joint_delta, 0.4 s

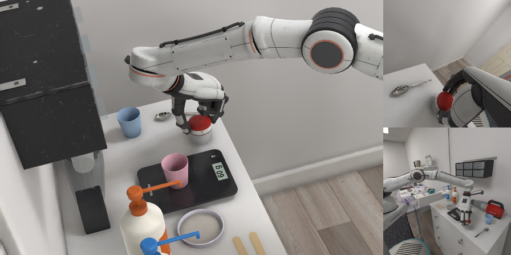R joints 80 66 45 -67 108 96, 50 -715 58, -2 -6 -100, -92 39 -1, 53, tips 21 29 176, 34 103 178, 8 104 177, -15 60 80, -31 59 73. Torso joints 526. Camera 1089 10 1085, -63 -45 -64, -50 86 -11

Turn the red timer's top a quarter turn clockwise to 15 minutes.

R501500499502504494503t500498500i500501500m500501500r500500500l501499501
